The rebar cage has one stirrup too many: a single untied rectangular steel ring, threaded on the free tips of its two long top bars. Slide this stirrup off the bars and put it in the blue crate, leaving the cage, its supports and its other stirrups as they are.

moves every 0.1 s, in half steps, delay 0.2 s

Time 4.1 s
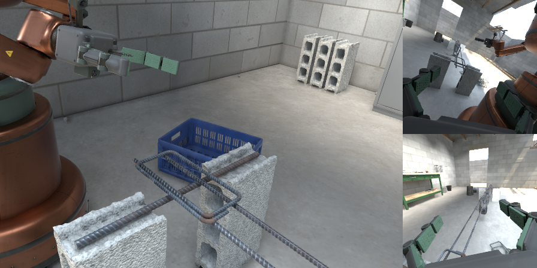C528 R487539379588507453456477413138e374491357 L405570538552507415417482448138e303517562

hold
R498508507499498504500
R494520516498492509500
R488538532496486518500
R483552544496480524500
R480566555496474530500
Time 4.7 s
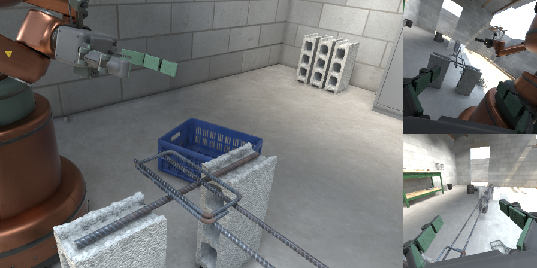C528 R486541381589509455459475412138e374491357 L405570538552507415417482448138e303517562

R479572560494472533500
R477576562495470535500
R478574564495470536460
R475574563495470536460
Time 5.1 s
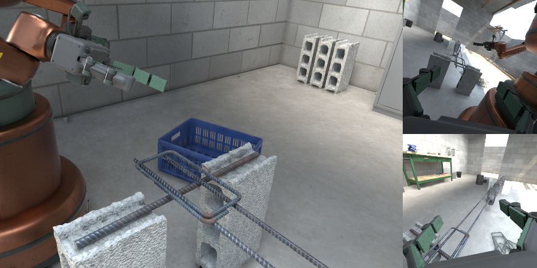C528 R483552390592523468476467409138e375489356 L405570538552507415417482448138e303517562

R475574563495470536460
R477574562493470537460
R477574562493470537460
R477574562493470537460
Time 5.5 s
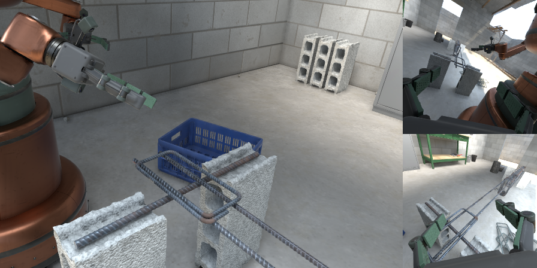C528 R479565401589542483500461408121e378488353 L405570538552507415417482448138e303517562

R477574562496470538460
R479574561496470538460
R479576560496470538463
R481578561495470536500
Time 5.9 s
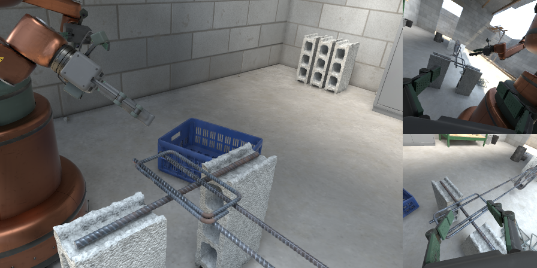C528 R474579413578562497528461412080e387489352 L405570538552507415417482448138e303517562

R483580559493470537500
R486580557493470535500
R493580552495472535500
R499574542496476530500
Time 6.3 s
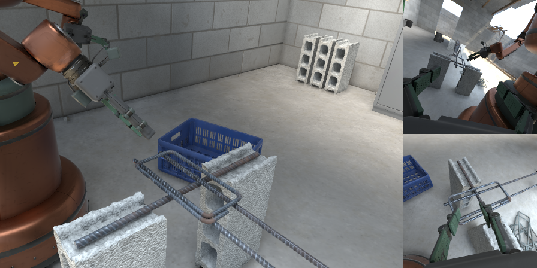C528 R472591422565575507548465419052e396490353 L405570538552507415417482448138e303517562

R506562529497482526500
R509542516498488517500
R506522507
hold
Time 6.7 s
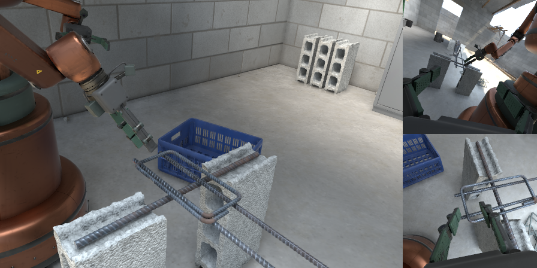C528 R472603429551585512564472428052e410493356 L405570538552507415417482448138e303517562

hold
hold
R505516505
R511532510498500501500
R518554514
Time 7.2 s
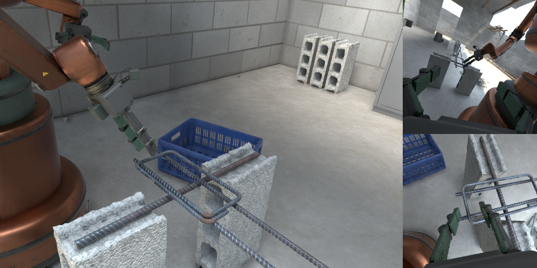C528 R472605429548586513565474429052e414493357 L405570538552507415417482448138e303517562

R523562515
R522560513
R521548509
R514528507
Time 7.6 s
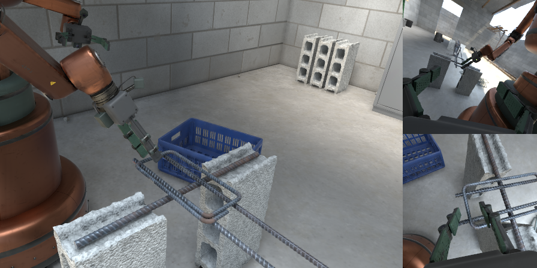C528 R475613431548587513566474429052e415498362 L405570538552507415417482448138e303517562

R507514502
hold
R499500498500500500460
R500500500500500500460
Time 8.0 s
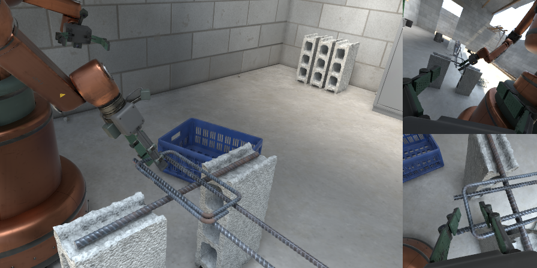C528 R478619432548587513565474429052e417502366 L405570538552507415417482448138e303517562

R500500500500500500460
R500500500500500500460
R500498500500500500460
hold
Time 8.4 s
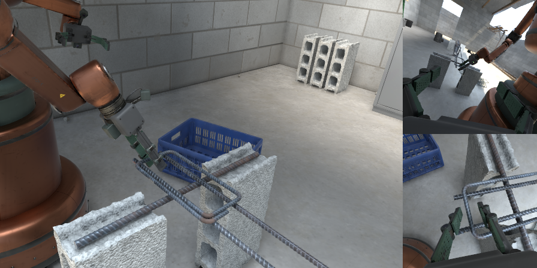C528 R478619432548587513565474429040e417502366 L405570538552507415417482448138e303517562

hold
R499500498
hold
hold
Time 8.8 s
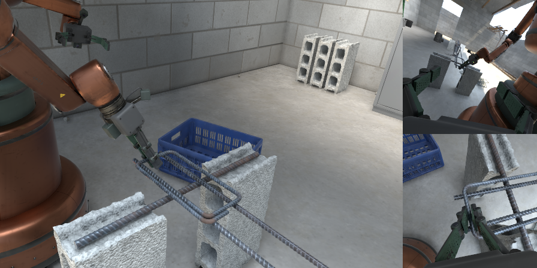C528 R478619432548587513566474429009e417502366 L405570538552507415417482448138e303517562

hold
hold
hold
hold
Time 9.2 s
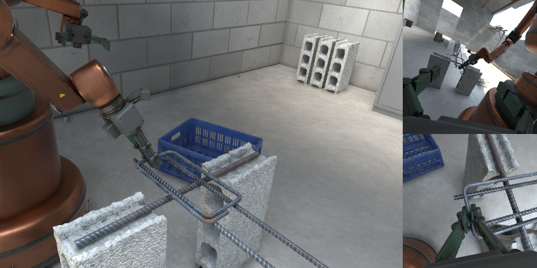C528 R478619432548587513566474429008e417502366 L405570538552507415417482448138e303517562

R500500500e512496499
Re541486497
Re568476498
Re583470500
Re586468506
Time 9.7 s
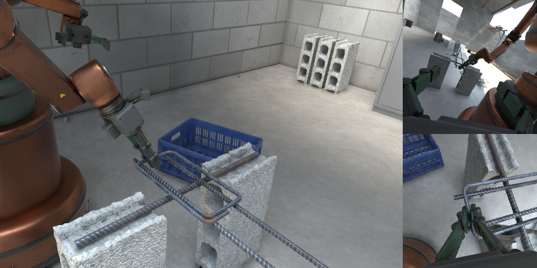C528 R478619432548587513565474429008e418502366 L405570538552507415417482448138e303517562

Re586468512
Re586470518
Re585470523
Re581472526
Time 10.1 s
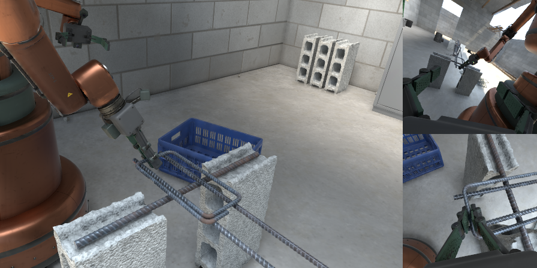C528 R477619432549587512565474429008e432497367 L405570538552507415417482448138e303517562

Re579472531
Re574474536
Re571474539
Re568476544
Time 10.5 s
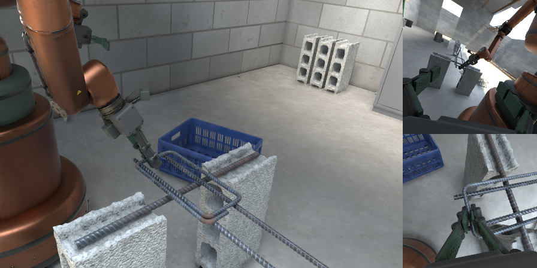C528 R477619432549586512565474429008e446492371 L405570538552507415417482448138e303517562

Re566478546
Re563480549
Re560480552
Re556482555
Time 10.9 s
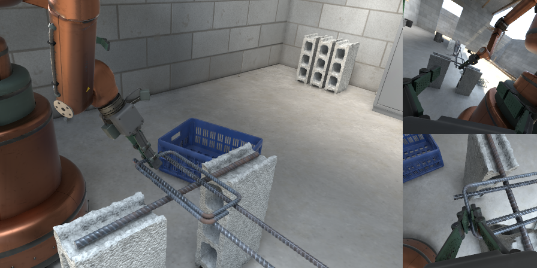C528 R477619432549586513565474429008e457488378 L405570538552507415417482448138e304517562

R501496502e552482554
R499480502e542474534
R495456505e534462510
R488422509502498501500
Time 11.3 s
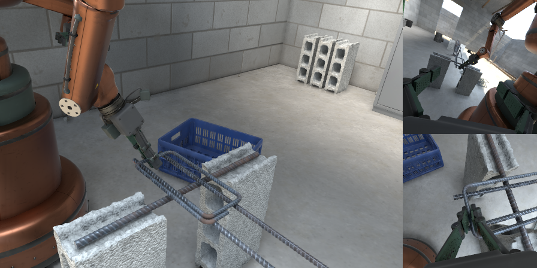C528 R477619432549587512565474429008e467485387 L405570538552507415417482448138e303517562

R483396515502498501500
R480376520505500503500
R479368522505500505500
R479364522507500504500
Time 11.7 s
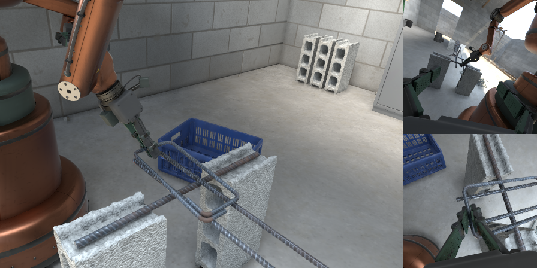C528 R476609433547587514566475429008e472477386 L405570538552507415417482448138e303517562

R479362522507500504500
R480362524507500504500e513402472
R477362523507500504500
R477364523505500505500
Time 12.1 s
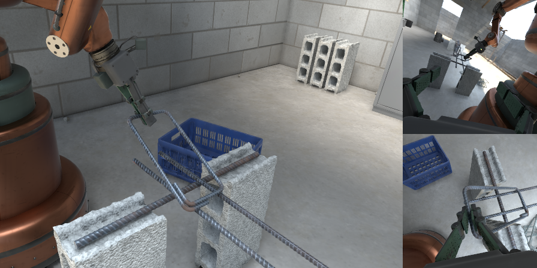C528 R473586437544588517567480428008e476460379 L405570538552507415417482448138e303517562

R480364526505500505500
R490368538505498503500e498406484
R502378555505496503500e501416498
R524408572502494499500e519442526
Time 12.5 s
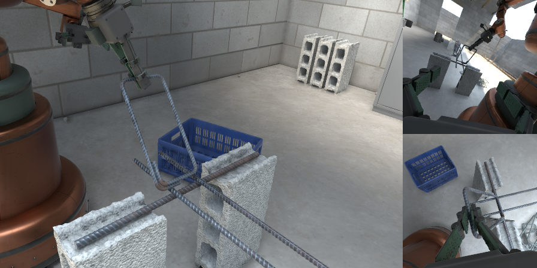C528 R469563441541589520567486428008e477443375 L405570538552507415417482448138e303517562

R537440583499494498500e536466548
R553468596499492496500e545496569 Le500500500
R563486603497492495500
R570500614496490493500
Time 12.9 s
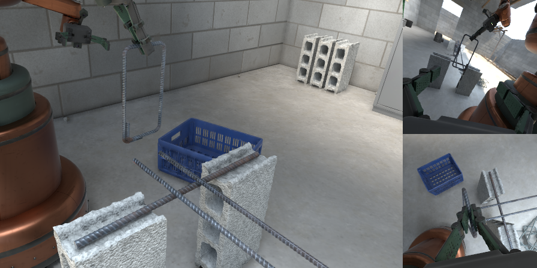C528 R471546452539589523570488429009e479431377 L405570538552507415417482448138e304516561

R573508617498490492500
R573514617498490494500
R575516617498490494500
R573518617498490494500e533524599
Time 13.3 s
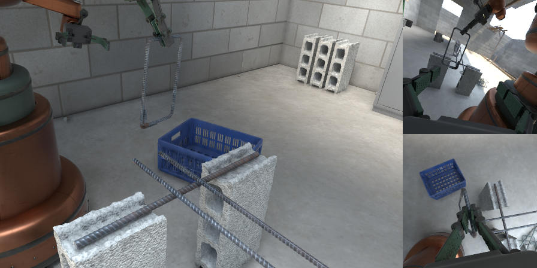C528 R483546470540589522573484434008e487434391 L405570538552507415417482448138e304517561

R573520617498490492500
R572522615498490492500
R572522615498490494500
R572522615498490494500
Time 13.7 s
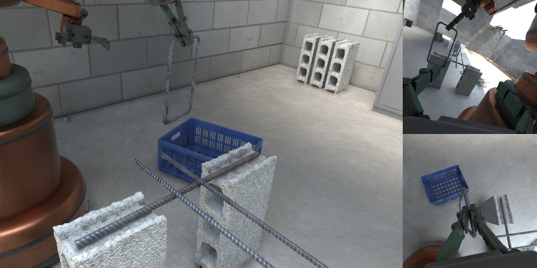C528 R495549490542588522576480438008e493439408 L405571538552507415417482448138e303517562

R572524615498490494500
R572526615498490492500
R572526613498490492500
R572524613498490492500
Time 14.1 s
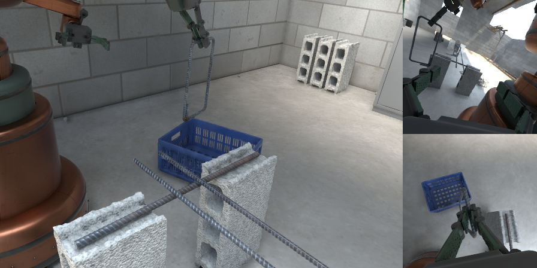C528 R508554510543587523579476443008e496443425 L405570538552507415417482448138e303517562

R572522613496492493500
R572518615496492493500
R572518615496492493500
R571514611498492492500
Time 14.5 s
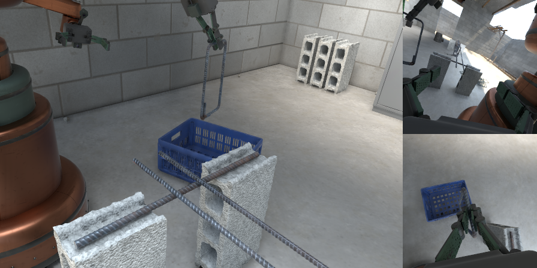C528 R521559529545586523581472449008e495448443 L405570538552507415417482448138e303517562

R567510604498494494500
R559506590498496494500
R549500574498496494500
R532498549
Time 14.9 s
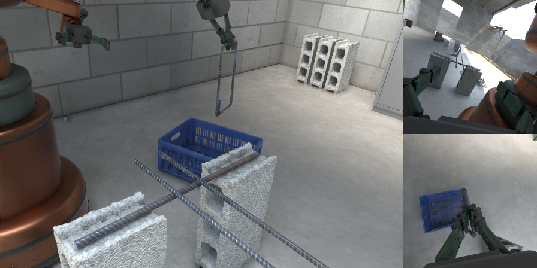C528 R533563549546586523582468453008e489454462 L405570538552507415417482448138e303517562

hold
hold
hold
hold
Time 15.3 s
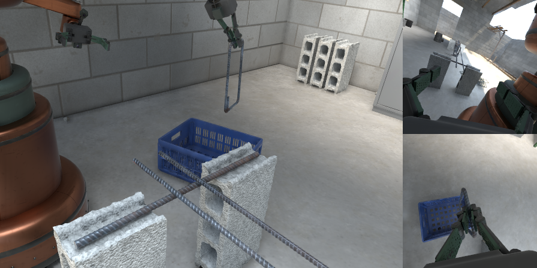C528 R539564559548585524582466454008e483458473 L405571538552507415417482448138e303517562

R501496498
R499498498
R499504498e502504501 L499506498e499508498
R499516498e506518498 L499516498e501518496
R499528498e509532495 L498530499e499532496
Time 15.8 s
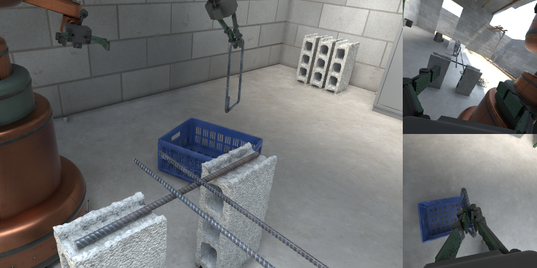C528 R539564559548585524582466454008e484458473 L405570538552507415417482448138e303517562

R499538498e514544492 L498538501e497542497
R500546500e517552493 L498548501e498550499
R498554501e517558493 L500556500e502556499
R498562501500500500500e515564496 L499564498e506558498
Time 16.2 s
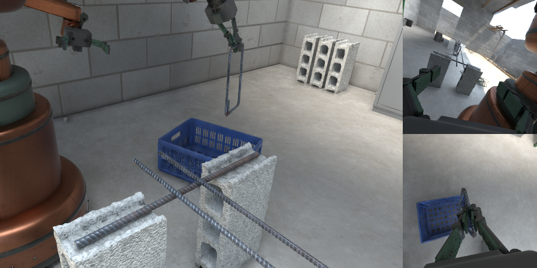C528 R540568559548585523582466454008e484463473 L405575538552507415417482448138e303521561

R498558499e517560495 L499560498e504556501
R499554498e519556495 L498554499498500501500e501554502
R500546500e521550494 L498550501e497554503
R500548500500500500500e521552494 L498550501e495554503
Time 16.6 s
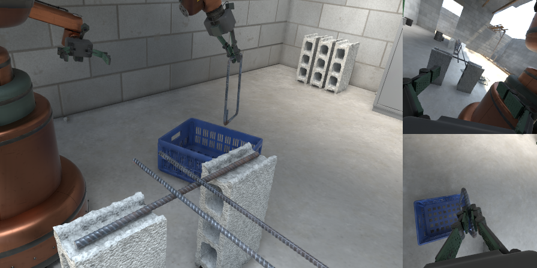C528 R539579559548585523582466454008e487473472 L405585538552507415417482448138e304531561

R498550499e521554494 L500552500e497554503
R499552498e521556494 L499554498e497554503
R498550501e521554494 L499552498e497554503
R498548501e524552496 L500550500e495554503
